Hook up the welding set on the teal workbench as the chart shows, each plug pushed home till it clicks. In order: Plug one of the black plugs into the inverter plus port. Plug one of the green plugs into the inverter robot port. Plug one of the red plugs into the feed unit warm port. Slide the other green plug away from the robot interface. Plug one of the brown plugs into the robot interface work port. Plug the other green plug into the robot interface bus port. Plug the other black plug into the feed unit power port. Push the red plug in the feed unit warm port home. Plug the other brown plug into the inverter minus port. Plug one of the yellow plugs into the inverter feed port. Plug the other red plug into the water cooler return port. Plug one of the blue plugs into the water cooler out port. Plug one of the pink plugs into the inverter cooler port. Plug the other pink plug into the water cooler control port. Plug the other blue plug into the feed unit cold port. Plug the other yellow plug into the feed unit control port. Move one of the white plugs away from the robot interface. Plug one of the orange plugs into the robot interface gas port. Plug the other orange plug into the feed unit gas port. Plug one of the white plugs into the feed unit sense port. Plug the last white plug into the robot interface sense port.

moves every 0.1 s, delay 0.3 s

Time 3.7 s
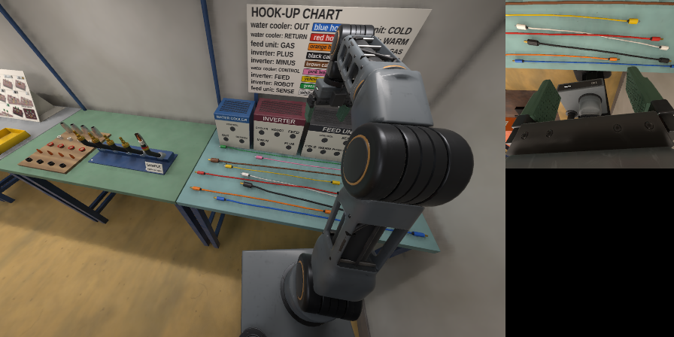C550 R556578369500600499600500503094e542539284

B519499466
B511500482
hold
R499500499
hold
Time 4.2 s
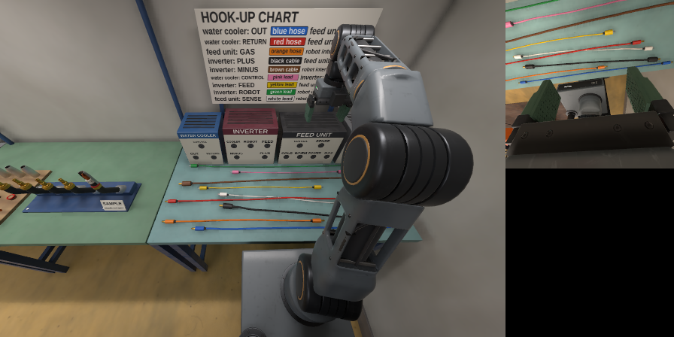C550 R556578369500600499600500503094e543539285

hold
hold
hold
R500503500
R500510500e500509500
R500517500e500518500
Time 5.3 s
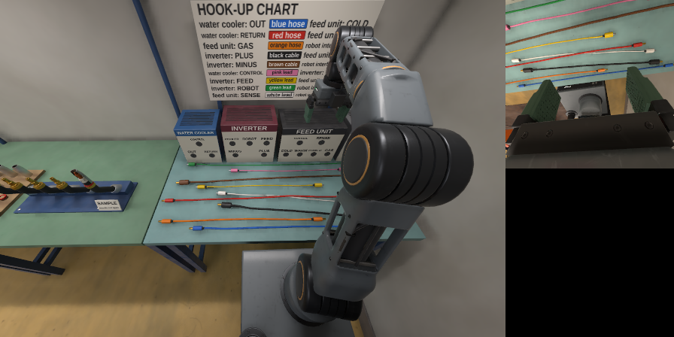C550 R556579369500600499600500503094e543539285

R492505497501496500460
R484511493502491500460
R475516489504487500460
R470520488505485501460
R467522487504484501460
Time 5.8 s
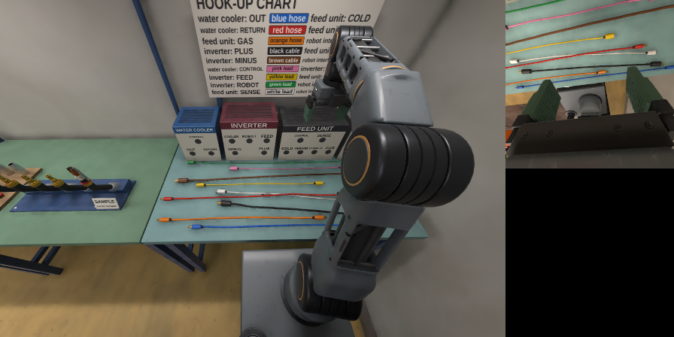C550 R554579368500600500600500505094e543539284

R467523486504483502460
R467524485505483502467
R467524484505483502500
R466525484504483503500
R467526484503483503500
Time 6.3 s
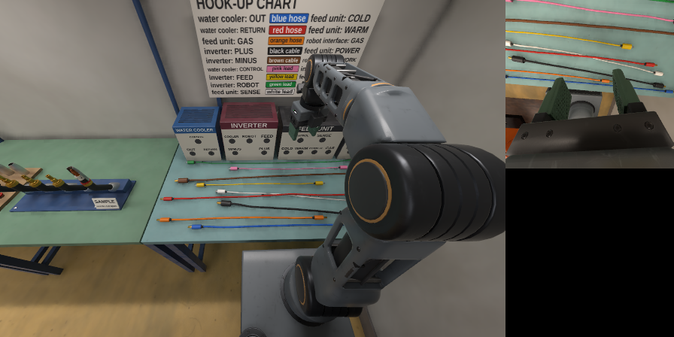C550 R538591361497600508594500534056e540536272

R467527484503483503500
R466528484504483503500
R466527484504483504500
R466527483503483504500
R466527483503483504500
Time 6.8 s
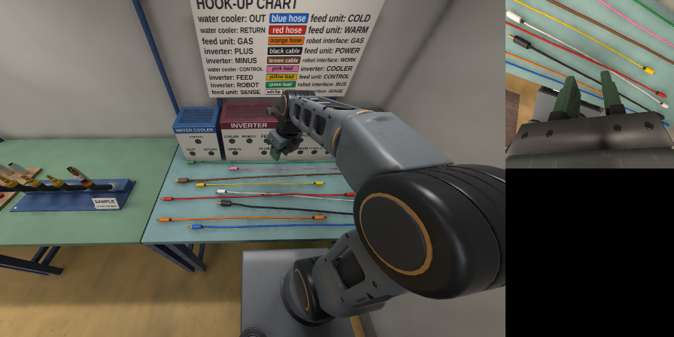C550 R519605352489599513578500563032e539535264

R466528483503482504500
R466529483502483505500
R466529484502483505500
R465530486502483505500
R466531489501483505500
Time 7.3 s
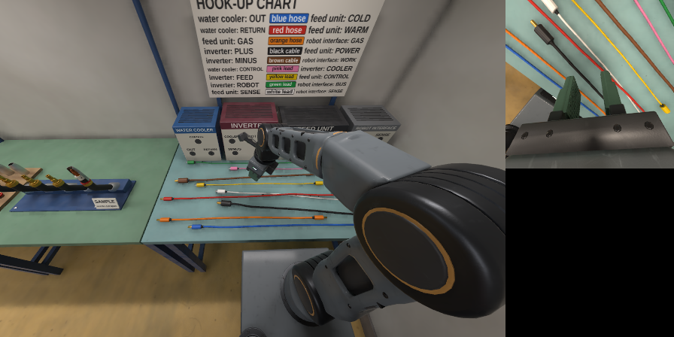C550 R500621343478597514553499585032e539535264

R466533491501483505500
R467531494501484505500
R472526497501486505500
R480519499500490504500
R490510500500495502500
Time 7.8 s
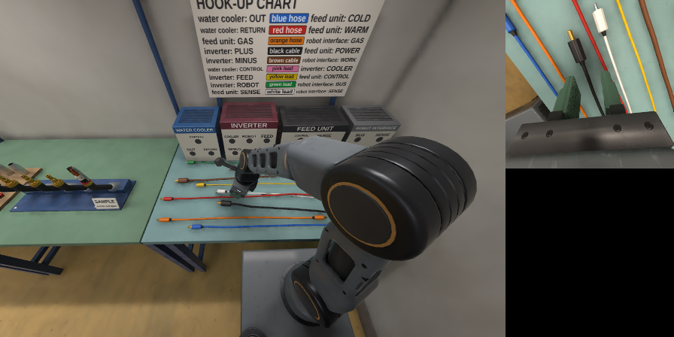C550 R482638335467594508524500597032e532537274

hold
hold
hold
R499500500
hold
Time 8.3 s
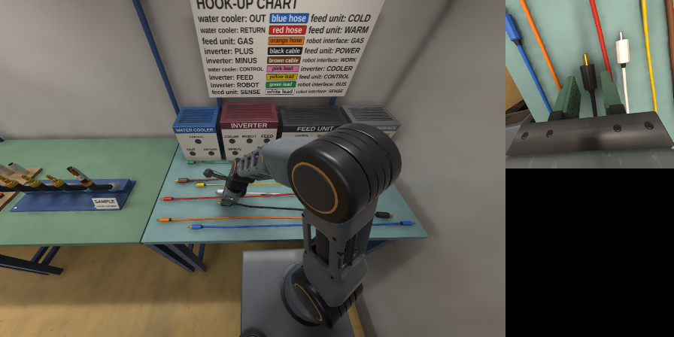C550 R473646334461592503508500600032e525540283

R500504500
R499511499500500498500
R498516498
R499515499500501498500
R501513500
R500511500
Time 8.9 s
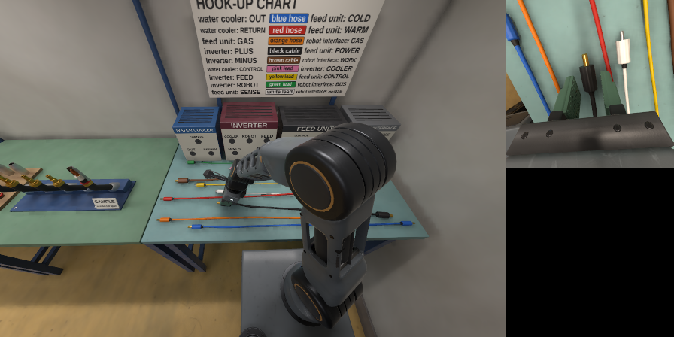C550 R472649334462593503508500600032e524540284

R500508500
hold
R500501500
hold
R500501500500500500469
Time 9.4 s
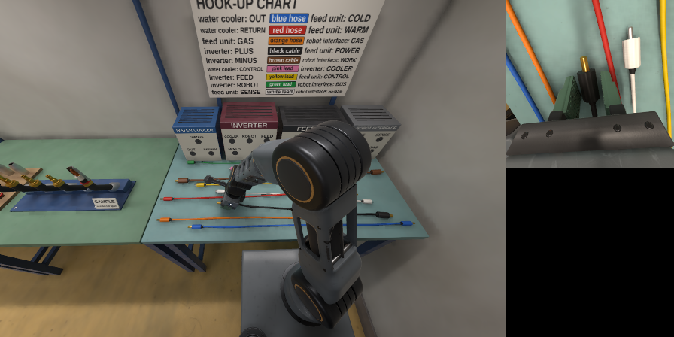C550 R472655334464593504509500600032e521542288

hold
hold
hold
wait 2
R501494500
R503482499
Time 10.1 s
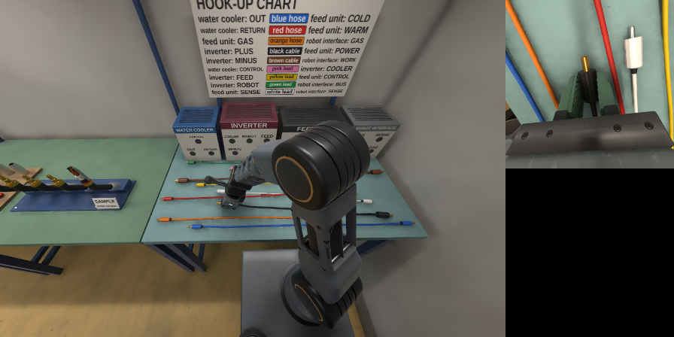C550 R472655333464593503509500600022e521542288

R507476502500504500500
R513479509500512501500
R516485515500517501500
R517488516500518501500
R517491517500518501500
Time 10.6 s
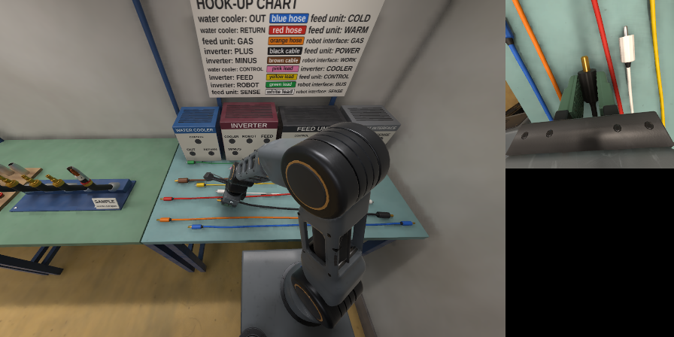C550 R474649334464593505512500599022e524540284

R517493517500518500500
R517494518500518500500
R517495518500518500500
R517497518500519500500
R516498517501519500500
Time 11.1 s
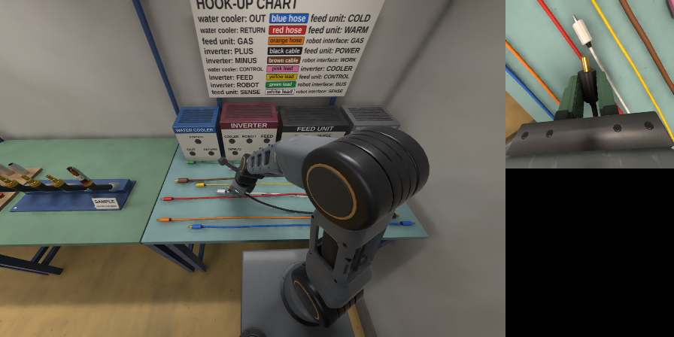C550 R483643342466592516544500590022e530538280

R517499517501518500500
R517500518500518500500
R517502518500518500500
R517503518500518500500
R518504517500519500500
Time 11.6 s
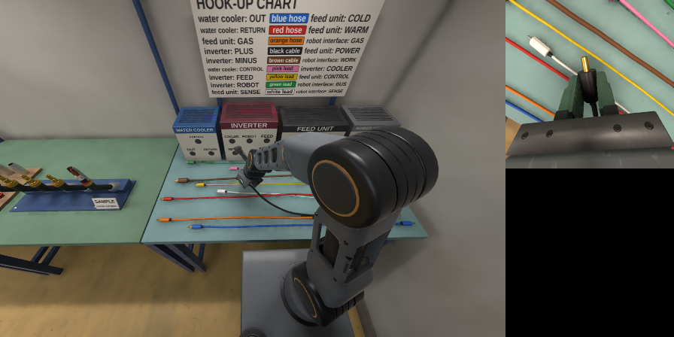C550 R492641352473592528572500569022e531538281

R518504518500519500500
R517505518500518500500
R517506518500518499500
R517506517501519499500
R517506517501519500500
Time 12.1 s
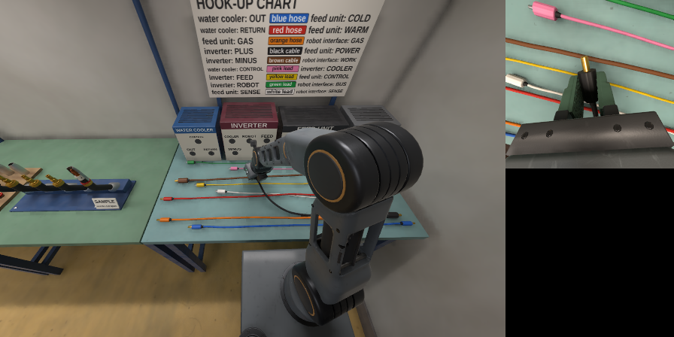C550 R501643362484592536592501540022e531539285

R515506518500516500500
R510507519500511500500
R505506514500506500500
R502502507
hold
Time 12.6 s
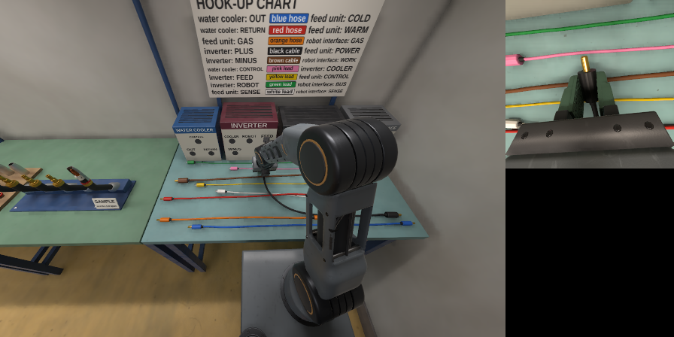C550 R510647372497592539600500508022e530542293

R500500499
hold
R501498503
R502494509499501500500
R502492513
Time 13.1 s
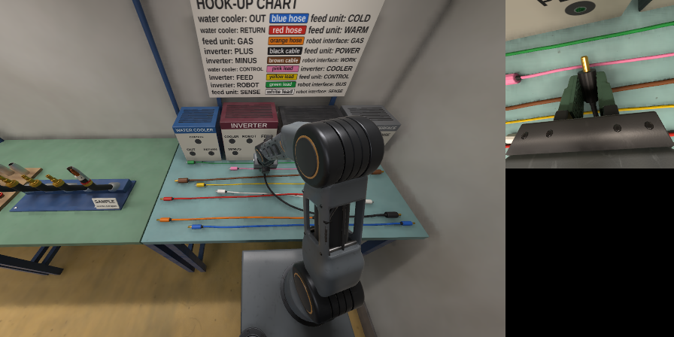C550 R512648376499592539600500502022e529544296

R502491514
R502492513499501500500
R502495512
R501498510
R500500508
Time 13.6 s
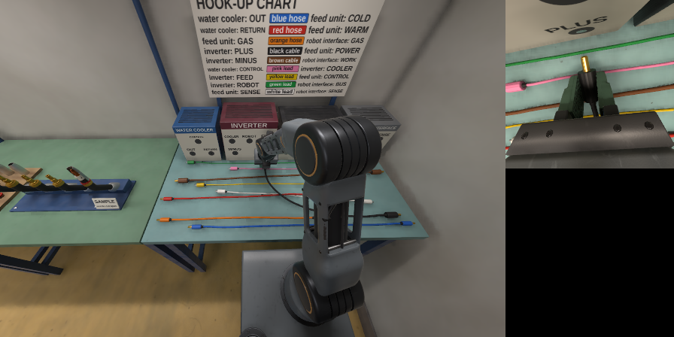C550 R512645381499592538600500502022e530545298

R500501508
R500501508
R500499509
R500499511
R500499514
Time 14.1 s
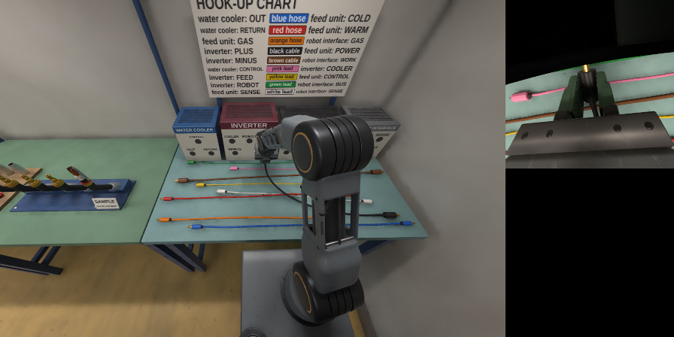C550 R513644386500593537600500501022e530547302

R500499515
R500499514
hold
hold
R500499503
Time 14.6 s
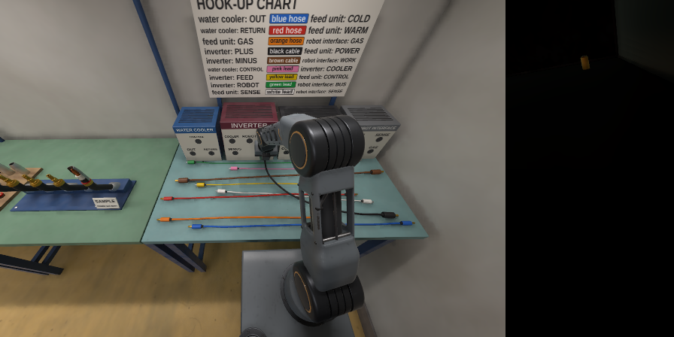C550 R513645391500593536600500501022e529549306

R500499497502500500515
R500499496502500500513
hold
hold
R500498499
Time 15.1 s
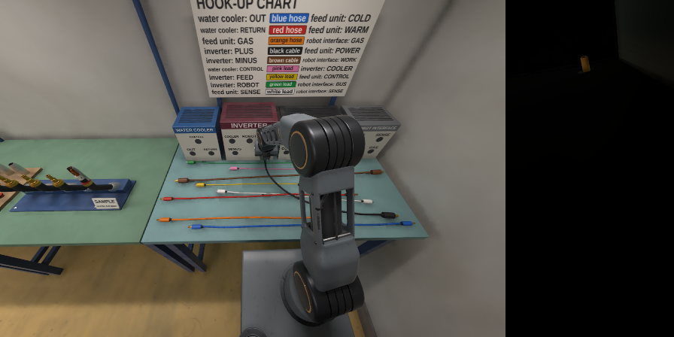C550 R513645391500593537600500501022e529549304

R499488496
R496479493500498500534
R485482487500492500500
R474491482500486501500
R468496482501483501500
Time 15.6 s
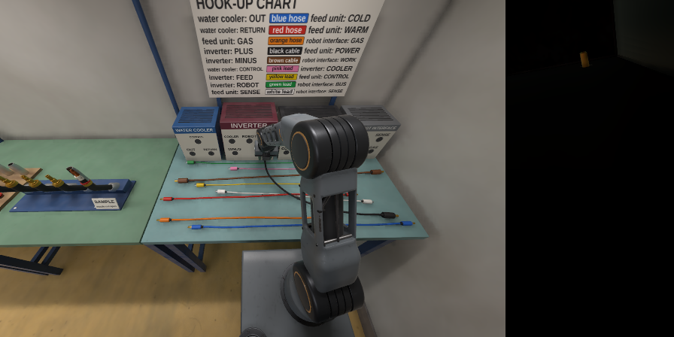C550 R513642389500593538600500501035e530547302

R467498485501482501500
R466499488501482500500
R467500491501482501500
R466501494501482501500
R466501496501482501500
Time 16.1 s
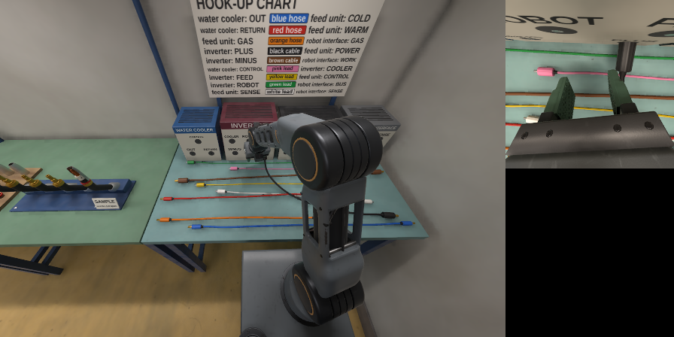C550 R499637381489592538596501526053e528544295

R467502497500482501500
R468501498501482501500
R467502499501483502500
R467502500501483502500
R467503500500482501500
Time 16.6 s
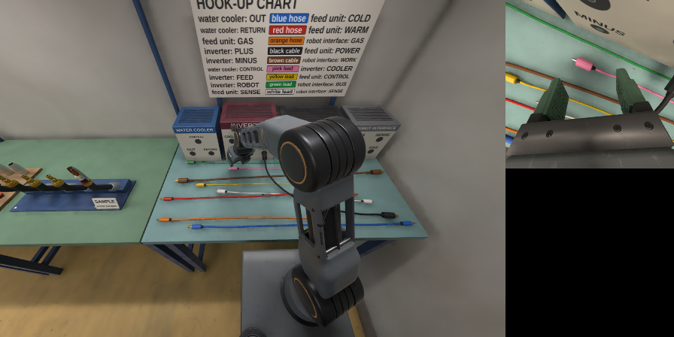C550 R481637378476591533582501558069e523545297

R467503500500482501500
R467503500501482502500
R468503500501482502500
R467504500500482501500
R467505501500483501500
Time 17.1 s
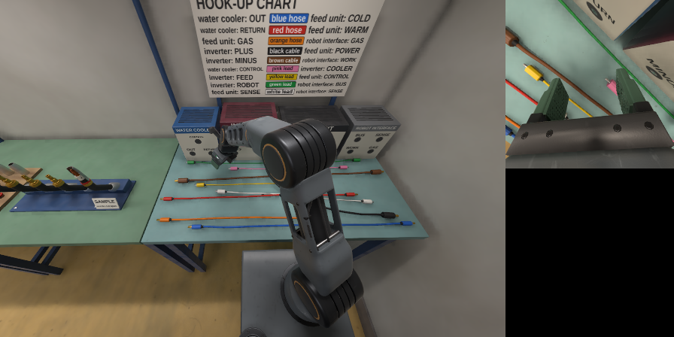C550 R462639377464590524558502581069e517550302

R467506501500482502500
R469506502500482502500
R469507504500483501500
R469508505500484501500
R475507504500487502500
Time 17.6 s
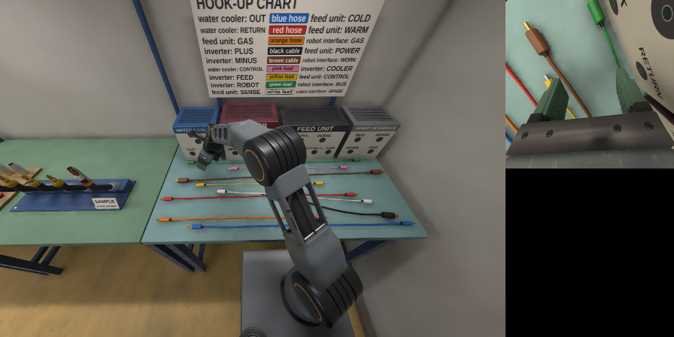C550 R444641378456589510527502596069e508560309

R482505503500490502500
R491503502
hold
R500499500501500500500
hold
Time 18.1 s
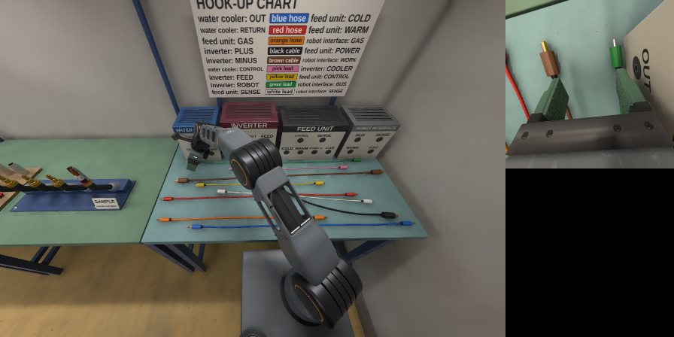C550 R429645380453588497499503600069e500574316

hold
R501508502
R501516504
R500518504
R500514503
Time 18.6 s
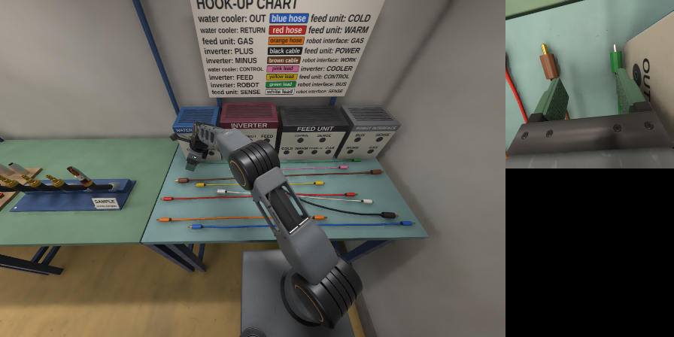C550 R428645380453588497498502600069e499574316

R500512501
R500511500500500500460
R500507498500500500460
R500505496499500500460
R500505494
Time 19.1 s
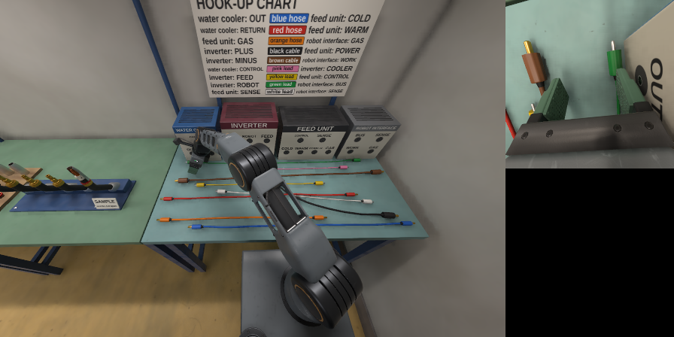C550 R428653382453588497498502600069e498579319

R500505492498499499460
R500505493
R500505493
hold
hold
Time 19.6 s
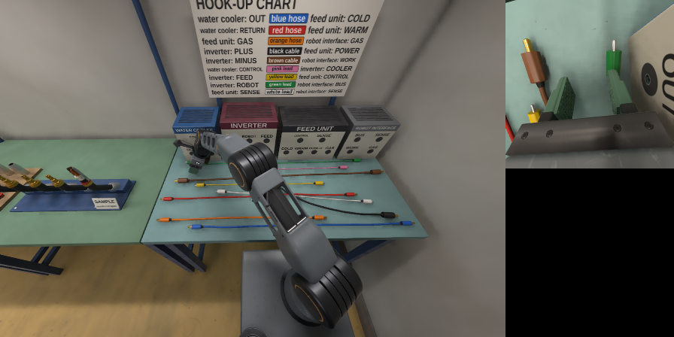C550 R428654380453588498498501600044e498577318

hold
R500504498
R500499498
R500494499
R500490500
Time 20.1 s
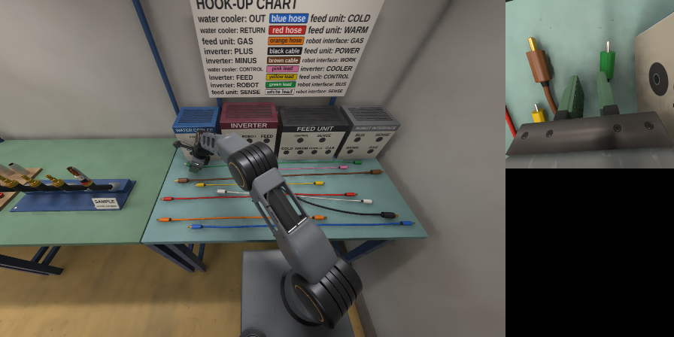C550 R429654379453588497498502600022e498577317

R500489500
R500493500
hold
hold
hold
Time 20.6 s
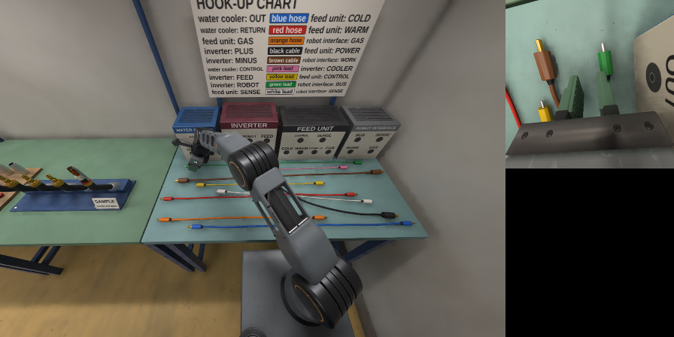C550 R429651378453588496498503600022e499575317

R496495501501500498504
R491490502502500495500
R489490502502500494500
R490493501501499495500
R494497501501500497500
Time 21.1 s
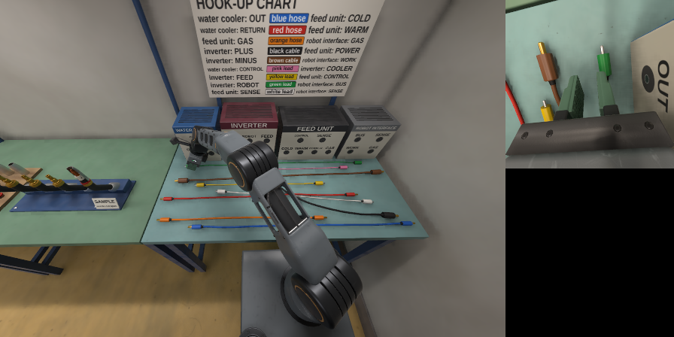C550 R427649379455589497498502600022e498575316

hold
hold
hold
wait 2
R500502502502500496497
R501505504505499492500
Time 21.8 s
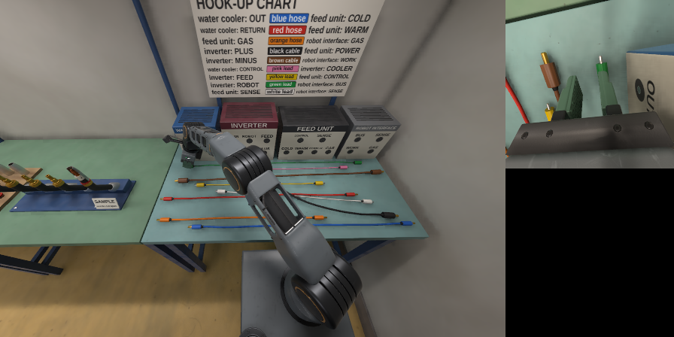C550 R424646379461592499497500600026e495578316

R501509505507500488500
R501509507509501486500
R501510507510501485500
R501510507509501486500
R501511506506501490500
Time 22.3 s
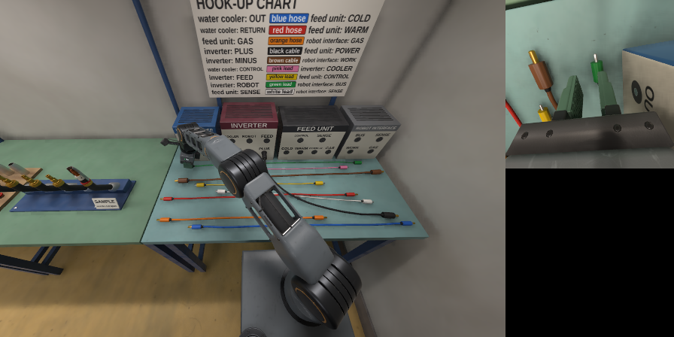C550 R424649381474596507497492600023e493581316

R501513504503501495500
R500511501499500500500
R499507498496499503500
R499503496493499504500
R500501495491499505500
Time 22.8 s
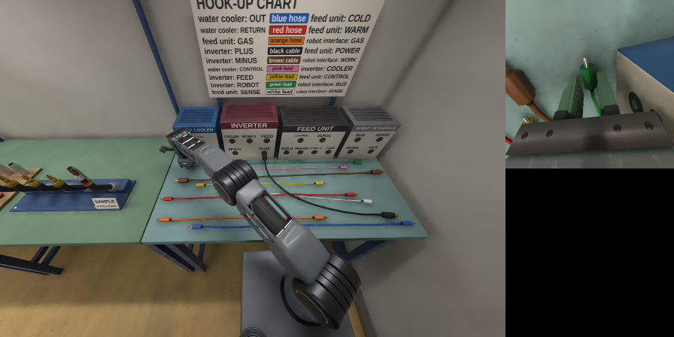C550 R425655384492598517495482598023e487591315

R500501495491500506500
R499500495492500508500
R498500496494499512500
R499499498497499514500
R499499499498500513500
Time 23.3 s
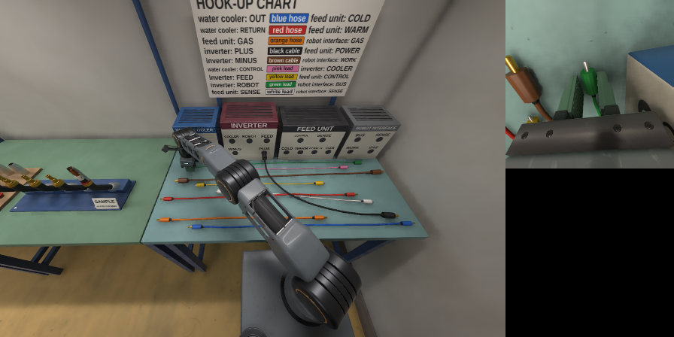C550 R424657382482598504496496600023e489593318

R499499499499500510500
R499500499499500506500
hold
hold
R500501500500500500477
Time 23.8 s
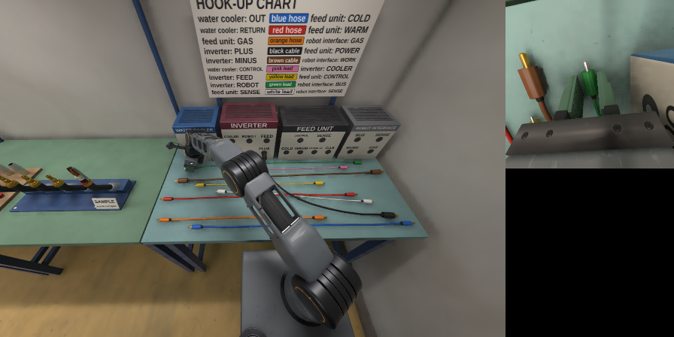C550 R423656381461592499495500600023e493585318

hold
hold
hold
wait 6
R500499500
R501488499
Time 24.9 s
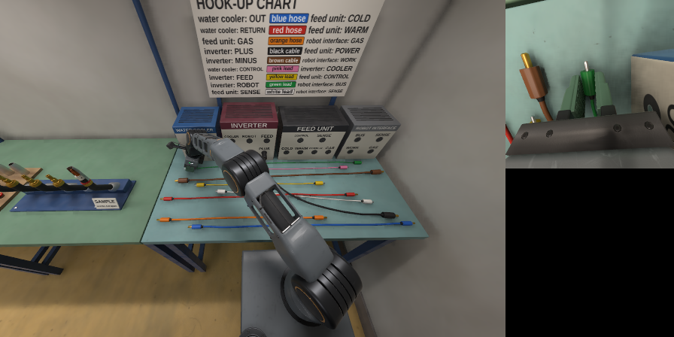C550 R424656381461592498495500600017e494584319

R499476496
R487470490500502500500
R475471483500505499500
R483474474500510499500
R500475468500515500500
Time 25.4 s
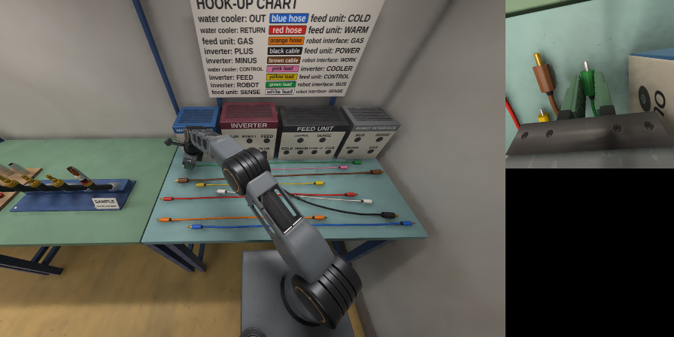C550 R423649379460592498496500600016e494581317

R517477468500518501500
R526479471500519500500
R531479472499519500500
R533480475499518500500
R534483480499518499500
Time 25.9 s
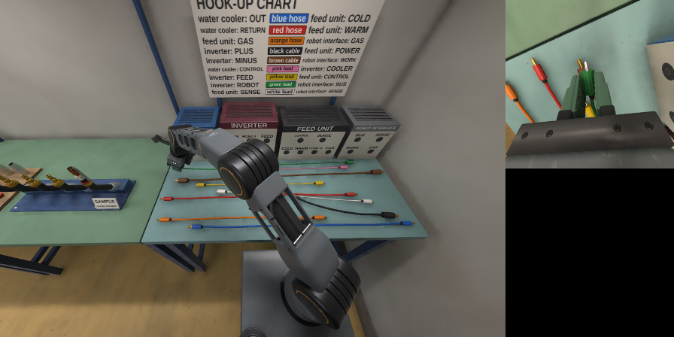C550 R422635364461592509521500598016e497565305

R535485484499518499500
R535487488500518499500
R536489491500519499500
R537492494499519499500
R538495497499518500500
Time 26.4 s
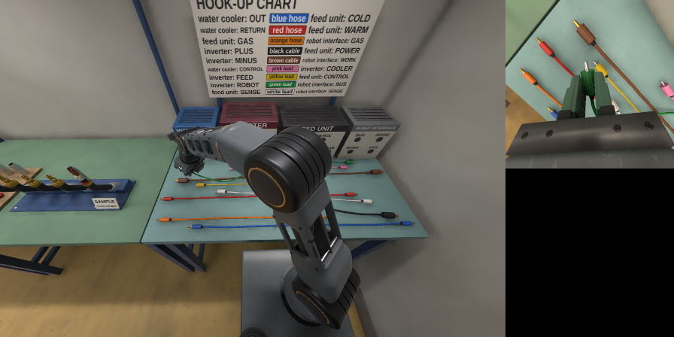C550 R440625353466592521553500584016e511546289

R538497500500519500500
R538499502500519499500
R538500505500519499500
R537501508500518499500
R537502513500518499500
